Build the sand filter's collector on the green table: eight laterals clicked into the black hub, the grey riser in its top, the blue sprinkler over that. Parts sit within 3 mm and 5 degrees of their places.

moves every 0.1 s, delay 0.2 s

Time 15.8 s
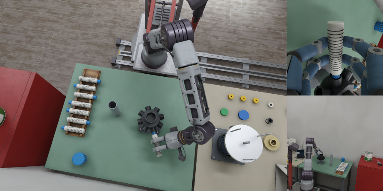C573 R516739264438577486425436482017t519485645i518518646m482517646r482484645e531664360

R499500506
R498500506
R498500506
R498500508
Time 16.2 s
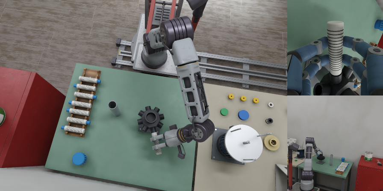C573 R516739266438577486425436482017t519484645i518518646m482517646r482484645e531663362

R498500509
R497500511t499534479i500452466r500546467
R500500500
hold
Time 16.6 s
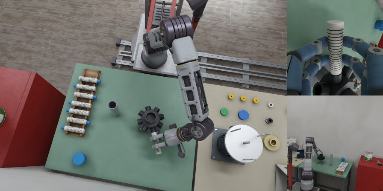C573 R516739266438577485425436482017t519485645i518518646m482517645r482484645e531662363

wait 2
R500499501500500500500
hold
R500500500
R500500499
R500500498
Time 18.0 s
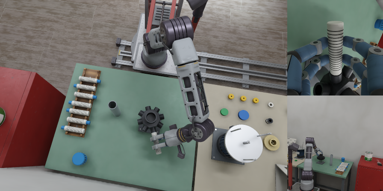C573 R516739266438577486425436482020t518483645i518519646m482519646r482483646e531663362

R510485502498500499500i500500499m500500499r500500499
R506472509490501494500t500496500i500503499m500503500r500497500
R496463517480502487500t500491501i500508500m500508501r500491501
R481459524471504481500t500488502i500511501m500511501r500488502
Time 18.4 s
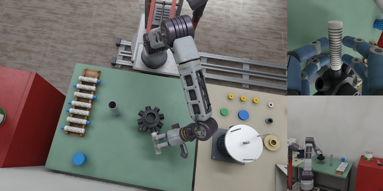C573 R519735267438577485425436483021t518482645i518520646m482520646r482482645e531662363

R469462529468506478500t500487501i500511501m500512501r500487501
R459463534466511476500i500508500
R453464538467515475500m500505500
R449468540471519477500i500502500
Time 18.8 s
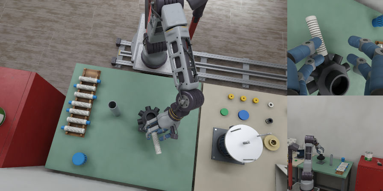C573 R511720275457579457410457510048t518468646i518532647m482532647r482469647e522652389

R447473542477521481500r500499500
R445480542484522486500r500499500
R444485543490521491500
R447495540497518496500
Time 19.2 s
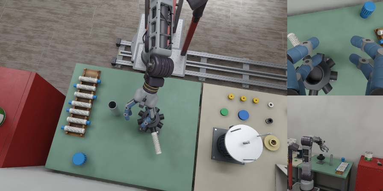C573 R491707291465571438410495544053t518465646i518535647m482535647r482466647e518650421

R453503535501514499500
R466510522504508501500
R480512510504504502500
R492509501
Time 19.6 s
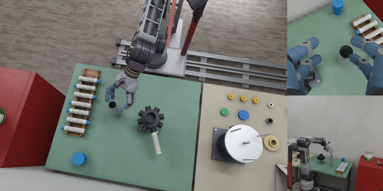C573 R470705306457570443423503563053t518465646i518535647m482535647r482465647e523651432

R498504499
hold
hold
hold
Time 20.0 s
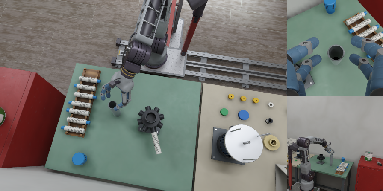C573 R467708307454571446424500565053t518465646i518535647m482535647r482465647e524651431

hold
R499506497
R497512494
R495517492
R495517493
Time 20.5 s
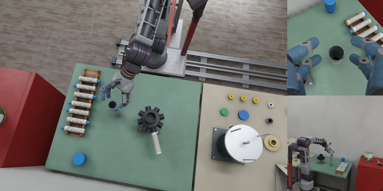C573 R467710307454571446424500565053t518465646i518535647m482535647r482465647e523651430

R496515495
R497511497
R498506498
hold
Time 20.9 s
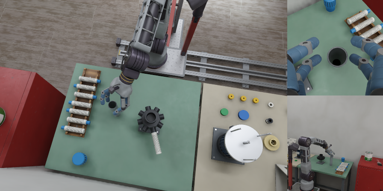C573 R465716304454571446424500565053t518465646i518535647m482535647r482465647e522650426

hold
Rm500491500r500509500
Rm500487501r500512501
Rm500478494r500522494
Rm500479493r500521493
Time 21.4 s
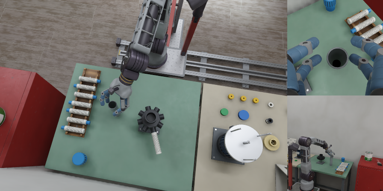C573 R465717304454571446424500565053t518465646i518535647m482535647r482466647e522650425

Rm500479493r500521493
Rm500479493r500521493
hold
hold
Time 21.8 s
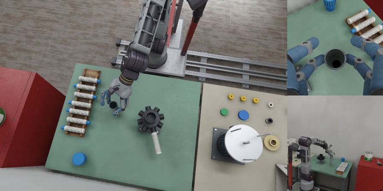C573 R465717304454571446424500565053t518465646i518535647m482525646r482475646e522650425

hold
R500493500
R500485499
R499476496
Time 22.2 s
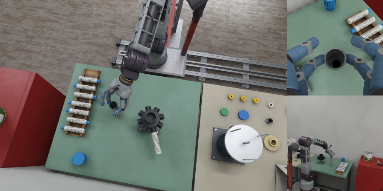C573 R465717304454571446424500565053t518465646i518535647m482525646r482475646e522650425

R498474491
R497481482500497500500
R495492472500494500500
R492499461500490500500
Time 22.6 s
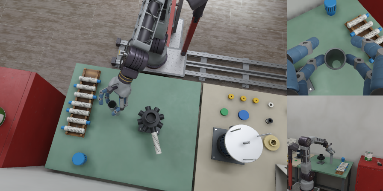C573 R464709302454571446424500565053t518465646i518535647m482525646r482475646e522650425

R490501452500487500500
R488501443499484500500
R487502438499484500500
R487502436499485500500
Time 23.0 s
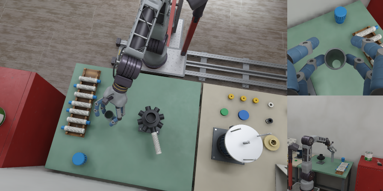C573 R462707288461571441416500555053t518465646i518535647m482525646r482475646e518649413

R488503438499487500500
R489503445499490500500
R491503452499492500500
R493502462
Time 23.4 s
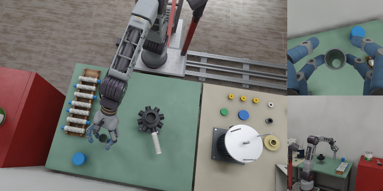C573 R457708263474571435407500537053t518465646i518535647m482525646r482475646e509652391

R494504471
R497509482
R498515489
R499515495
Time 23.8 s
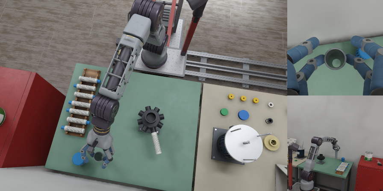C573 R454709247479571433405500530053t518465646i518535647m482525646r482475646e503656376

R500513498
R500507500
hold
hold
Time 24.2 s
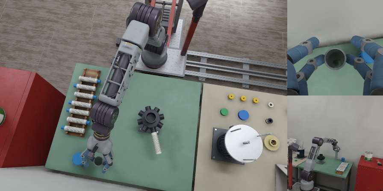C573 R453715243479570432405500531053t518465646i518535647m482525646r482475646e502658373

hold
hold
R500501501
R500502501500500499500
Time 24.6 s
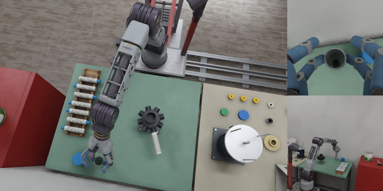C573 R453716243478570432405500531053t518465646i518535647m482525646r482475646e502658373

R500504500
R500504500
R500504500
R500503500
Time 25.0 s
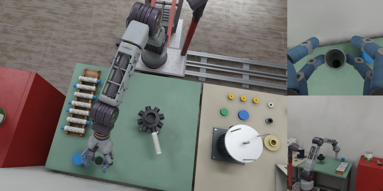C573 R453716244479570432405501531053t518465646i518535647m482525646r482475646e502658373

R500504500
R500500500
R501499500
hold
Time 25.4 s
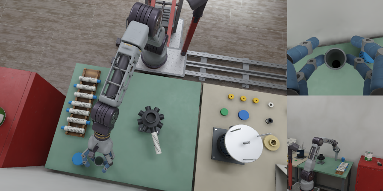C573 R453717244479570432405501531053t518465646i518535647m482525646r482475646e501658373

hold
hold
hold
Rm500486496r500514496
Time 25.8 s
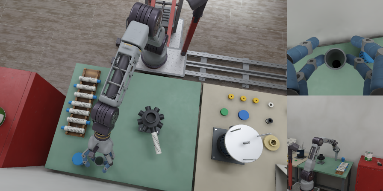C573 R453717244479571432405501531053t518465646i518535647m482525646r482475646e502658373

R500499500m500497499r500503499
R500498500m500501500r500499500
Rt500499500i500501500
Rt500498500i500502500
Rt500498500m500501500r500499500
R500499500t500496500i500505500m500503500r500497500
Ri500504500m500505500r500496500
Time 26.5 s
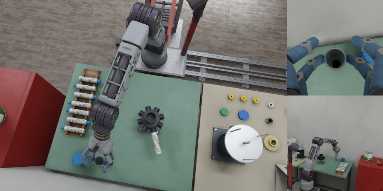C573 R453717244479571432405501531055t518464646i518535647m482527646r482473646e502658373

R500499501t500498500i500502500r500495500
R501498501t500501500i500499500m500507500r500493500
R501496502m500507500r500493500
R501492504
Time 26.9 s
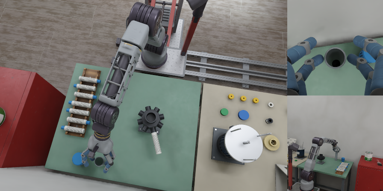C573 R453716244479571432405501531062t518461646i518539647m482531646r482469646e502658373

R502484508
R503476511
R503478509
R502485506
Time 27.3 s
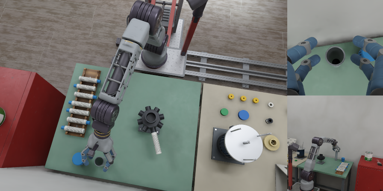C573 R454713245479570432405501531060t518462646i518538647m482537646r482463646e502657375

R501494502
hold
R500500500
hold
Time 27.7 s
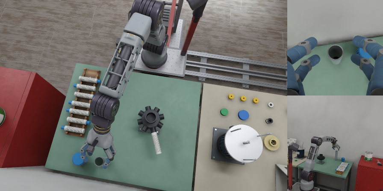C573 R455706248479570432405501531060t518462646i518538647m482538646r482462646e504656378

hold
R499502505499501500500t500503500i500496500m500497500r500503500
R497504514497502500500t500507500i500493500m500493500r500507500
R491509533496506498500t500510500i500490500m500490500r500510500
R487515551496510495500t500511500i500489500m500489500r500511500
R484518563496514492500t500505499i500492498m500493499r500507499
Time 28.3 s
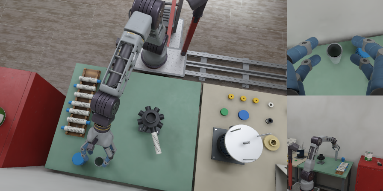C573 R455707249479570432405501531056t518464646i518536647m482536646r482464646e504655380

R483520567497515490500t500517495i500474491m500474492r500525492
R482521568498517488500t500501500i500499500m500499500r500501500
R482521568498519487500t500504500i500495500m500494500r500506500
R482520568499520486500t500494503i500510504m500510504r500490504
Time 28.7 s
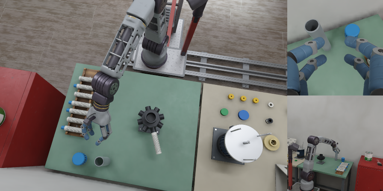C573 R448713273473568431412513547025t518478645i518520644m482520645r482480644e509651397

R482520568499521485500m500506502r500494502
R481520568500522484500
R481520568501523482500
R481520568502523480500
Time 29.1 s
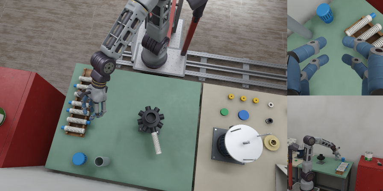C573 R441722300469571437432530567028t518477647i518521646m482522646r482478646e517649411

R481520568503523479500
R481520568505523478500
R480519567506522476500
R480519563506520474500
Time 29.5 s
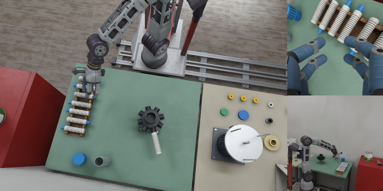C573 R434730328471580447465543583031t518476647i518524646m482524647r482476646e523649416

R482519554506518475500
R488517534506513481500
R493513514505508488500
R497507502
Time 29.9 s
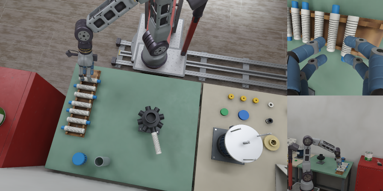C573 R427738353487590458504542590031t518476647i518524646m482524647r482476646e518649412

R499502499501501498500
R500500499
hold
hold
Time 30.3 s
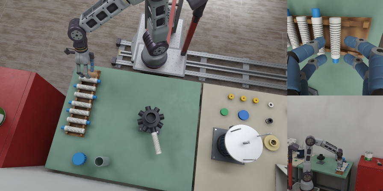C573 R425741356494593463515538591031t518476647i518524646m482524647r482476646e513649410

R499509497500501501500
R498518493
R498524490501501500500
R499523490
